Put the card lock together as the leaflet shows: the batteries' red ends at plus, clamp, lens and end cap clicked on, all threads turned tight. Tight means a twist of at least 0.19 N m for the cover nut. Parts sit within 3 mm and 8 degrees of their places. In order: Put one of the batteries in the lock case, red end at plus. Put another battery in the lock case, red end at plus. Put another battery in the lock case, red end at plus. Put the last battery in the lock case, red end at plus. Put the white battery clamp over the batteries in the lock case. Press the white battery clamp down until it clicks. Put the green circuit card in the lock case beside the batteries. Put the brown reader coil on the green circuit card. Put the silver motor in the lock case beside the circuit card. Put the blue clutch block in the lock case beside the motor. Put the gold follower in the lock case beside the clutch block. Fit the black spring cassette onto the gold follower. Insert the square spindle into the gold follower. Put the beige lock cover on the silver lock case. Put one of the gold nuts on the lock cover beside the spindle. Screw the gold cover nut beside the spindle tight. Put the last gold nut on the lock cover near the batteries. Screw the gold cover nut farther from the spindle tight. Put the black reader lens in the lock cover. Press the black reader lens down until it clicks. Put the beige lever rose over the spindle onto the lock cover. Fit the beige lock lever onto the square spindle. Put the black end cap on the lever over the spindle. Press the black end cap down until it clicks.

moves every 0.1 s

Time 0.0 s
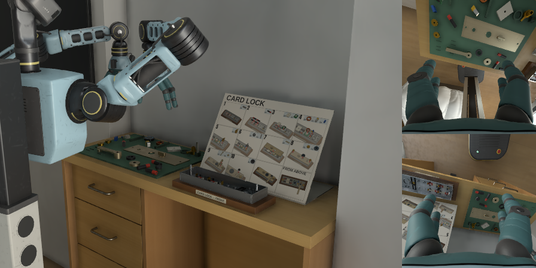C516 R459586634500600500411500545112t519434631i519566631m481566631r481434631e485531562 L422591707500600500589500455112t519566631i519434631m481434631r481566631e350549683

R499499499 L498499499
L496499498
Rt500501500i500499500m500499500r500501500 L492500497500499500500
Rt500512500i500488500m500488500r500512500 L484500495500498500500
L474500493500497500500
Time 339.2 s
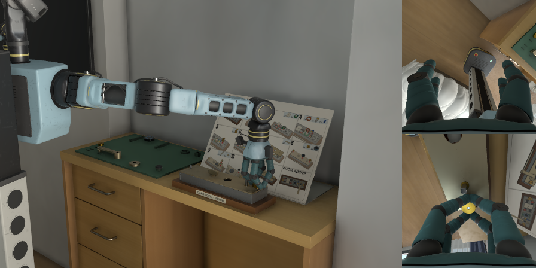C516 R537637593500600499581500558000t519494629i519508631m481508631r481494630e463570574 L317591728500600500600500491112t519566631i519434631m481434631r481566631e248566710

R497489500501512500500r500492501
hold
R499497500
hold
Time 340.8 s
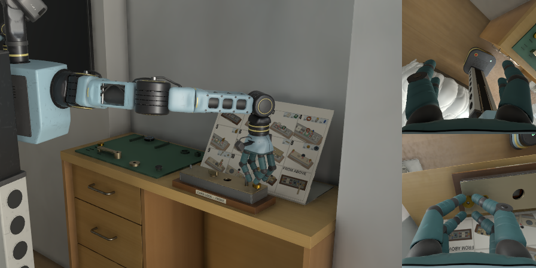C516 R537633593500600500425500566009t518488631i519512631m481513631r481487631e463569574 L316591728500600500600500492112t519566631i519434631m481434631r481566631e248566710

R499499499500421499500
R499499500500421499500
R499499500500421499500
R499499500499421500500
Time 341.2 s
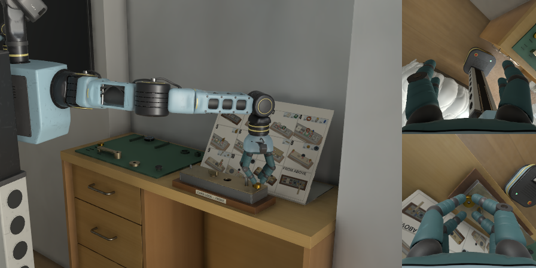C516 R537633593500600500402500482009t518488631i519512631m481513631r481487631e463570573 L316591728500600500600500492112t519566631i519434631m481434631r481566631e248566710

R499499500499421500500
R499499500500421500500e500502500
R499499499500421500500
R499499499500421500500
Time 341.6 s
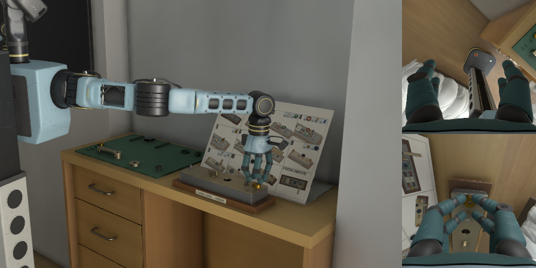C516 R537633593500600500452500412009t518488631i519512631m481513631r481487631e463570574 L316591728500600500600500492112t519566631i519434631m481434631r481566631e248566710

R498499499500421499500
R498499499500421500500
R499499500500421500500e499502499
R499499500500421500500
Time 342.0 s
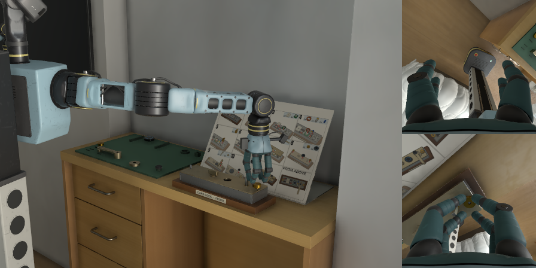C516 R537633593500600500538500408009t518488631i519512631m481513631r481487631e463570573 L316591728500600500600500492112t519566631i519434631m481434631r481566631e248566710

R499499500500421500500
R499500499500421500500t500504500i500496500m500495500r500505500
R499504499500421500500
R499508499500425500500t500504500i500496500r500505500e501504500
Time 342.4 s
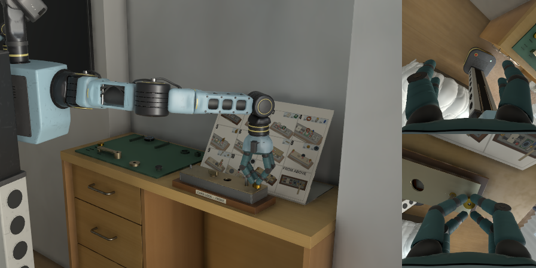C516 R537634593500600500596500472003t518491631i519509631m481509631r481491631e463570573 L316591728500600500600500492112t519566631i519434631m481434631r481566631e248566710

R499511500500446500500t500504500i500495500m500495500r500505500
R499511500500470500500t500504500m500495500r500504500
R499508499t500503499i500496498m500496498r500505498
R499505500500501500500t500511495i500483491m500482491r500518491
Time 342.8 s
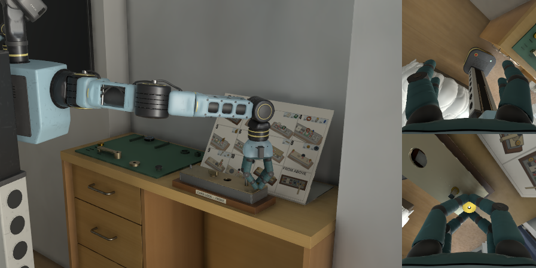C516 R537637593500600500600500508000t518493631i519507631m481507631r481494631e463571574 L316591728500600500600500492112t519566631i519434631m481434631r481566631e248566710

R499502501500524500500t500521488i500469480m500469479r500531479
R499500501500549500500t500526483i500463471m500462470r500538470
R499499501501568500500
R499499501501576500500r500536471
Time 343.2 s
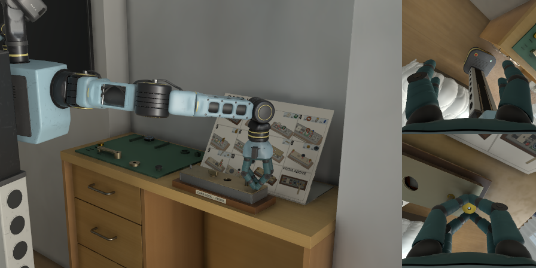C516 R537637593500600500590500457000t519495630i519504630m481506631r481496630e463571574 L316591728500600500600500492112t519566631i519434631m481434631r481566631e248566710

R499499500500578500500e499501499
R499499500500579500500
R499499500500579500500
R499499500500579499500
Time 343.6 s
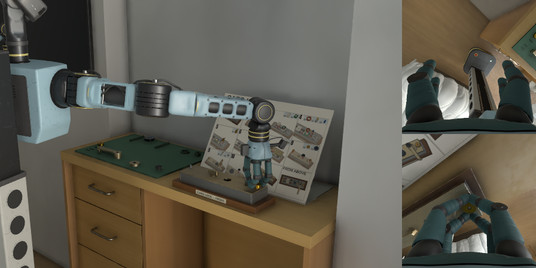C516 R537637593500600500524500403000t519495630i519504630m481506631r481496630e464571574 L316591728500600500600500492112t519566631i519434631m481434631r481566631e248566710

R499499500500579499500
R499499500500579500500e500500500
R499499500500579500500
R499499500500579500500
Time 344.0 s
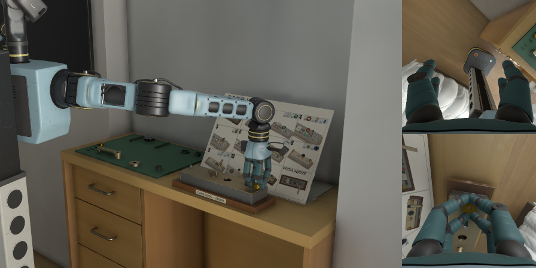C516 R537637593500600500439500420000t519495630i519504630m481506631r481496630e463570574 L316591728500600500600500492112t519566631i519434631m481434631r481566631e248566710

R498499501500579500500
R498499501500579500500e499501499
R498499501500579500500
R498499501500579500500
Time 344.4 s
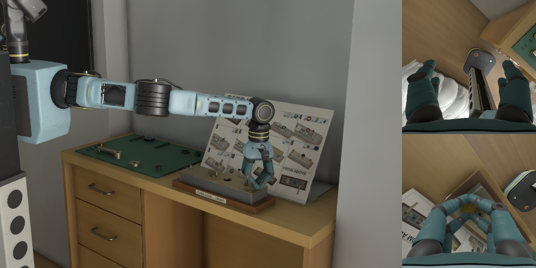C516 R537637593500600500400500497000t519495630i519504630m481505631r481496630e463570574 L316591728500600500600500491112t519566631i519434631m481434631r481566631e248566710

R498499501500579500500
R498499501500579500500
R499499501501579500500
R499498500501579500500e501501500
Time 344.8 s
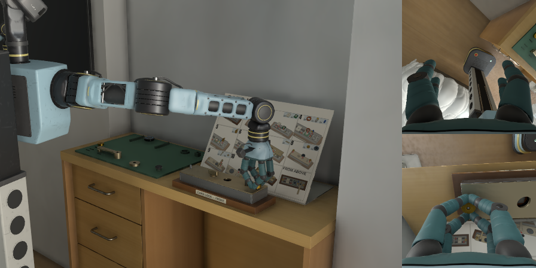C516 R537637593500600500435500576000t519495630i519504630m481505631r481496630e463569574 L316591728500600500600500492112t519566631i519434631m481434631r481566631e248566710

R499498500500580500500
R499499500500580500500
R499499500500579500500t500523485i500467473
R499499499500579500500t500523485m500464471r500535471
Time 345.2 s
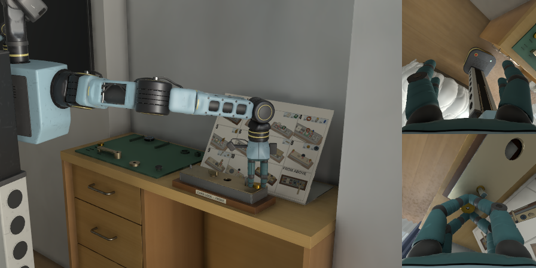C516 R537637593500600500519500598000t519496629i519504630m481505631r481496630e464569574 L316591728500600500600500492112t519566631i519434631m481434631r481566631e248566710

R498499499500579500500t500516490i500474482m500472480r500527481e500500500
R498498500500575500500t500503497i500492495m500490494r500508494
R498493500500554500500t500493501i500507501m500505500r500493500
R497489500501530500500t500491502i500509502m500507501r500492501
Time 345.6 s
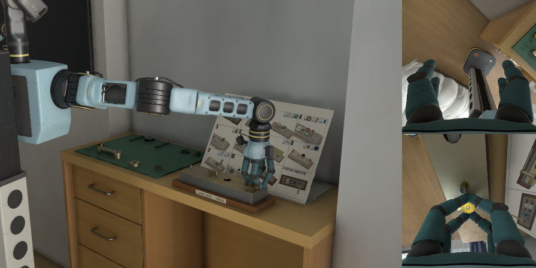C516 R537637593500600500581501558000t519493630i519507630m481507630r481493630e464569575 L317591728500600500600500492112t519566631i519434631m481434631r481566631e248566710

R497489500m500506501r500493501
hold
R499497499500501500500i500502500
hold
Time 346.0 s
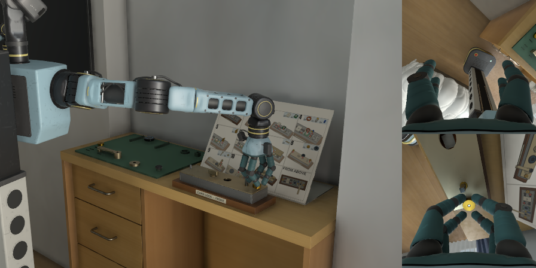C516 R537635593500600500584500554009t519487631i519512631m481512631r481488631e463569574 L316591728500600500600500492112t519566631i519434631m481434631r481566631e248566710

hold
hold
R499495500500475499500
R499493500500450499500
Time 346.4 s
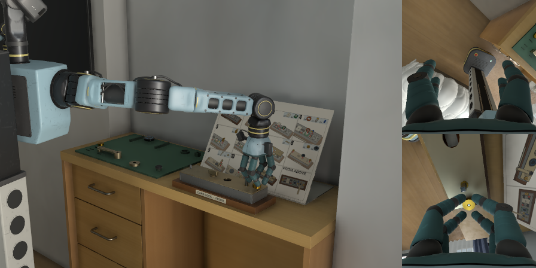C516 R537634593500600500577500563009t519487631i519512631m481512631r481488631e463569574 L316591728500600500600500492112t519566631i519434631m481434631r481566631e248566710

R499493500500430500500e499502499
R498496499499424500500e498503498
R499498499500422500500e499505499
R499499499500421500500
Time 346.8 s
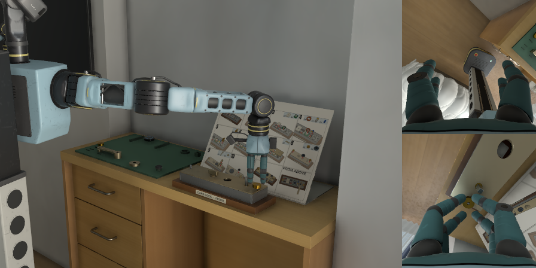C516 R537633593500600500504500600009t519487631i519512631m481512631r481488631e463569573 L316591728500600500600500492112t519566631i519434631m481434631r481566631e248566710

R499499500500421500500
R499499500499421500500
R499499500499421499500
R499499500500421499500
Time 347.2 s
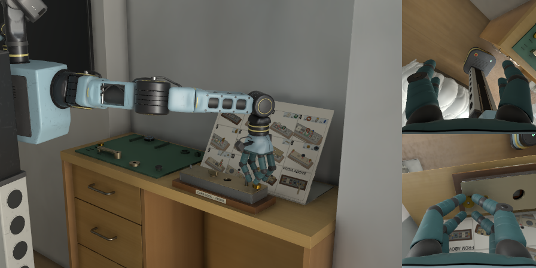C516 R537633593500600500424500565009t519487631i519512631m481512631r481488631e463569574 L316591728500600500600500492112t519566631i519434631m481434631r481566631e248566710

R499499499500421500500e499503499
R498499500500421500500
R499499500500421500500
R499499500500421499500
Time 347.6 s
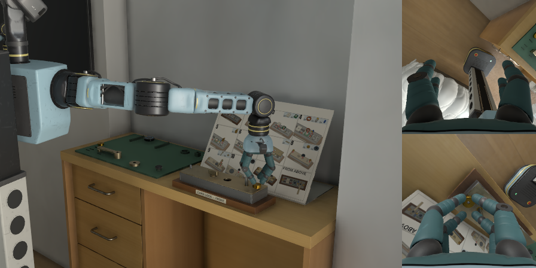C516 R537633593500600500402500482009t519487631i519512631m481512631r481488631e463570573 L316591728500600500600500492112t519566631i519434631m481434631r481566631e248566710

R499499500500421499500
R499499499500421499500
R499499499499421500500e500502500
R499499499499421500500
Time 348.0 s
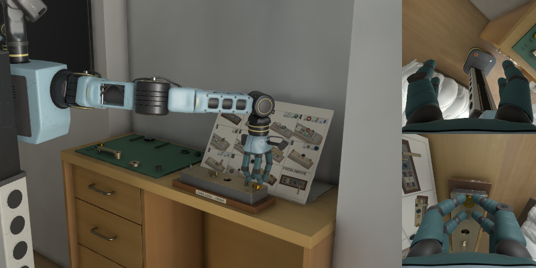C516 R537633593500600500452500412009t519487631i519512631m481512631r481488631e463569573 L316591728500600500600500492112t519566631i519434631m481434631r481566631e248566710

R499499500500421500500
R499499500500421500500
R499499500500421500500e499502499
R498499499500421500500
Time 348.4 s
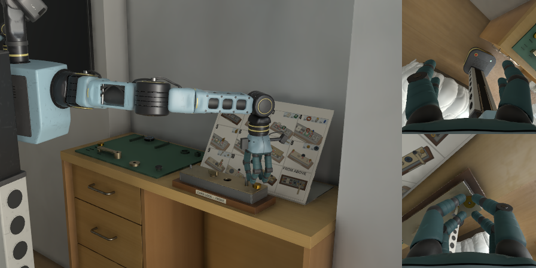C516 R537633593500600500538500408009t519487631i519512631m481512631r481488631e463570573 L316591728500600500600500492112t519566631i519434631m481434631r481566631e248566710

R499499499500421500500
R499500499500421500500t500505500i500495500m500495500r500505500
R499504500500421500500
R499508500500426500500t500505500i500495500m500494500r500505500e500503500
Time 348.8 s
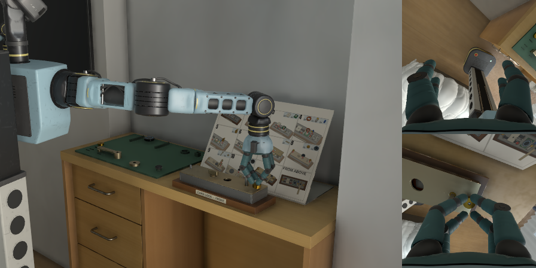C516 R537634593500600500596500472002t519491631i519509631m481509631r481491631e463570573 L316591728500600500600500492112t519566631i519434631m481434631r481566631e248566710

R499511500500446500500t500505500i500495500m500494500r500505500e501504501
R499511500500470500500t500503499i500495498m500495498r500505498e501504501
R499508499t500512494i500482491m500482490r500518491
R499504500501501500500t500515492i500477487m500478487r500523487
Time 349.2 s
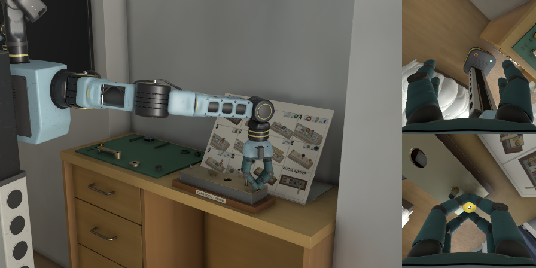C516 R537637593500600500600500508000t519495630i519506631m481505630r481494631e463571574 L316591728500600500600500492112t519566631i519434631m481434631r481566631e248566710

R499501500501524500500t500521487i500468478m500469478r500532478
R499500500500549500500t500525484i500463471m500464471r500537471
R499500500500567500500
R499500500500576500500e501500500
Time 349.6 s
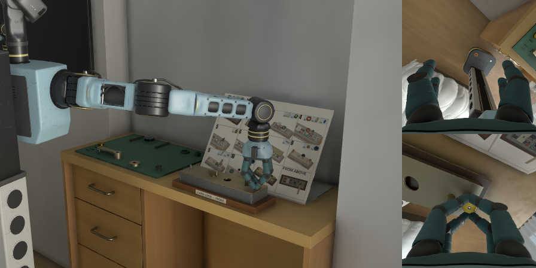C516 R537637593500600500590500457000t519495630i519505630m481505630r481495630e463570574 L316591728500600500600500492112t519566631i519434631m481434631r481566631e248566710

R499500500500578500500
R499500500500579500500
R499499499500579500500
R499499499500579500500e499501499
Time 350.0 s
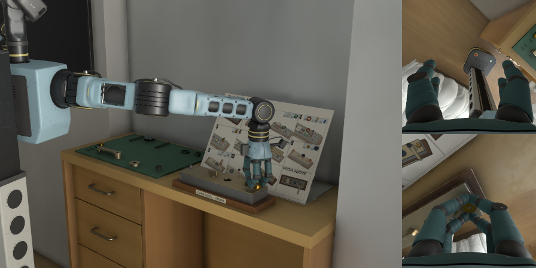C516 R537637593500600500524500403000t519495630i519505630m481503630r481497630e464570574 L316591728500600500600500492112t519566631i519434631m481434631r481566631e248566710

R499499499500579500500
R498499499500579500500
R498499500500579499500
R498499501500579499500
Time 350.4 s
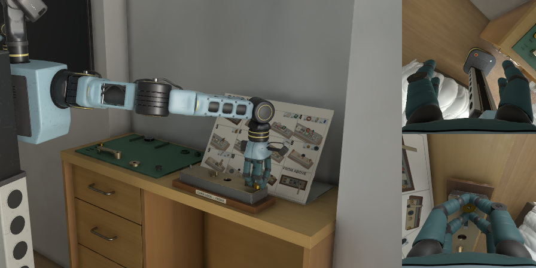C516 R537637593500600500439500421000t520498629i519503630m481503630r481497630e463570574 L316591728500600500600500492112t519566631i519434631m481434631r481566631e248566710

R498499500500579500500e501500500
R499499500500579500500t499522485
R499499500500579500500
R499499500500579500500
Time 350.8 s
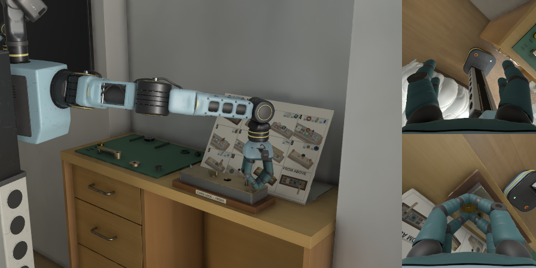C516 R537637593500600500400500497000t520497629i519504631m481503630r481496630e463570574 L316591728500600500600500492112t519566631i519434631m481434631r481566631e248566710

R499499500500579500500
R499499500501579500500e499501499
R499499500501579500500i500464470
R498499500500579500500
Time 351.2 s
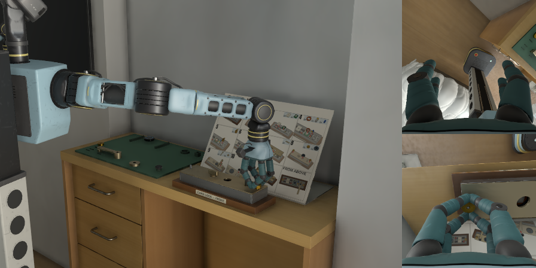C516 R537637593500600500435500576000t520497629i519506631m481504630r481495630e463569574 L316591728500600500600500492112t519566631i519434631m481434631r481566631e248566710

R499499499500579500500
R499499499500579500500m500464471
R499499499500580500500e500501500
R498499499501580500500t499520487i500464470
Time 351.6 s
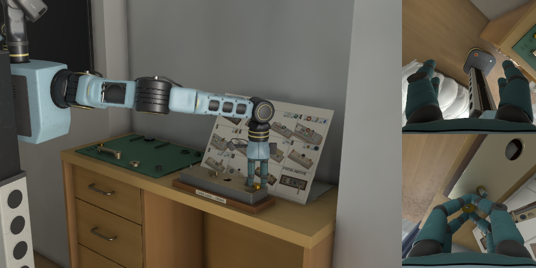C516 R537637593500600500519500598000t520499628i519506631m481504630r481495630e464569574 L316591728500600500600500492112t519566631i519434631m481434631r481566631e248566710

R498499499501579500500t499513492i500472480m500472481r500527481
R497498499500575500500t499499500i500490493m500491494r500509494
R497494499500554500500t499489503i500504499m500506500r500494500
R498489500500531500500t499488504i500507500m500508501r500493501
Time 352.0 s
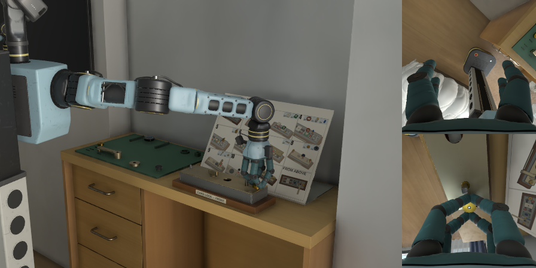C516 R537637593500600500581500558000t519494629i519508631m481506630r481495629e463568574 L316591728500600500600500491112t519566631i519434631m481434631r481566631e248566710

R498490500m500510502r500490502
R499493500m500505501r500495501
hold
hold
hold
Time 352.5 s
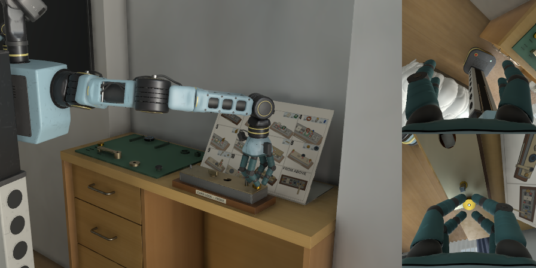C516 R537634593500600500585500553009t518488631i519513631m481513631r481488631e463568574 L316591728500600500600500492112t519566631i519434631m481434631r481566631e248566710

R499496500500475500500
R499493500500450500500e499502499
R499493500500430500500e499502499
R499495500500423500500e499503499
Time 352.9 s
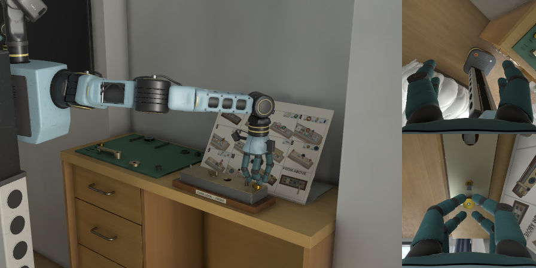C516 R537633593500600500555500583009t518488631i519513631m481513631r481488631e463568574 L316591728500600500600500492112t519566631i519434631m481434631r481566631e248566710

R499498499500422500500e500501500
R499499499500421500500
R499499499500421500500
R499499500500421500500
